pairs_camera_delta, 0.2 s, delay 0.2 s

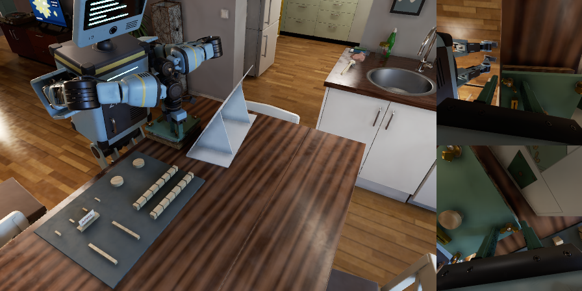R -177 -56 1189, 0 78 63, 67 47 -58, 47. L -234 -179 1345, 1 78 63, 77 39 -50, 46. Base. Camera 780, 0 -78 -63

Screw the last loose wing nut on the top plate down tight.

R: position x=+0 y=+0 z=+0 rotation rx=+0.2 ry=-37.4 rz=-30.3 | L: position x=+0 y=+0 z=+0 rotation rx=+0.0 ry=-38.4 rz=-30.8
